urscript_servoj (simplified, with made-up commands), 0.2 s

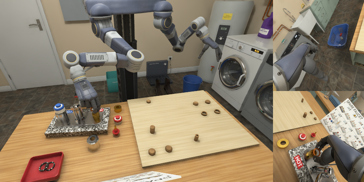R joints -14 64 88 105 -28 -105 -95, 433 -380 97, 0 0 -100, 97 23 0, 27, tips 15 24 124, 24 67 125, 6 66 126, -10 43 56, -22 42 51. L joints 99 48 -67 128 37 -101 35, 348 424 169, 0 0 -100, -80 -60 0, 96, tips 15 12 123, 21 -106 124, 4 -106 125, -13 -107 122, -28 -104 102. Torso joints 562. Base. Camera 1005 -417 539, -76 34 -55, 42 91 -2
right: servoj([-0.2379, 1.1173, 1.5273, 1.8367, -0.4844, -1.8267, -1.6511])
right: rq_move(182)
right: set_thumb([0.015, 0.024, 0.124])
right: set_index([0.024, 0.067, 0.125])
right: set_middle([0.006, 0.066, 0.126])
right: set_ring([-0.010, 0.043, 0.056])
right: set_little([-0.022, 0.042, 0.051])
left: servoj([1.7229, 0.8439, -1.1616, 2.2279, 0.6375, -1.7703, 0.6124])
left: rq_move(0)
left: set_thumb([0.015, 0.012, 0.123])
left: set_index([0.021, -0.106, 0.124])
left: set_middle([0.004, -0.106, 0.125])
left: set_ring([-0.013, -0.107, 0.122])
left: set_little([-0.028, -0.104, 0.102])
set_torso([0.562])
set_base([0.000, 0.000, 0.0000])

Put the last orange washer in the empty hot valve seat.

right: servoj([-0.2392, 1.1171, 1.5277, 1.8372, -0.4843, -1.8253, -1.6502])
right: rq_move(222)
right: set_thumb([0.015, 0.035, 0.122])
right: set_index([0.023, 0.063, 0.125])
right: set_middle([0.006, 0.060, 0.124])
right: set_ring([-0.010, 0.044, 0.055])
right: set_little([-0.021, 0.042, 0.051])
